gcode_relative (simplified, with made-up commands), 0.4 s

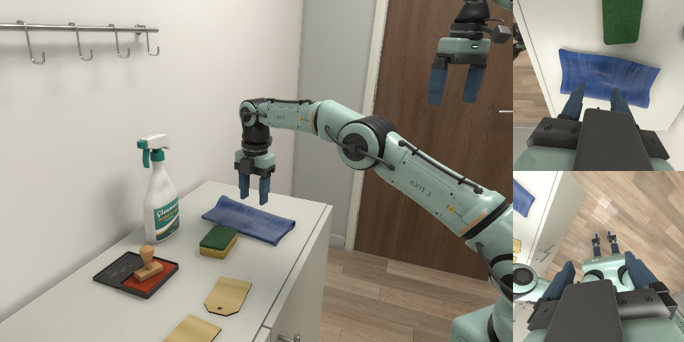R 296 27 375, 0 0 -100, 0 -100 0, 94. L 520 401 95, 0 0 -100, 82 57 0, 50. Camera -277 728 500, 86 -36 -36, -38 -93 2

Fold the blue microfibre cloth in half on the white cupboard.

T1 G91 G1 X0.0 Y0.1 Z0.0
T2 G91 G1 X-22.6 Y-20.3 Z-16.6 A0.0 B0.1 C-0.9 S49.6
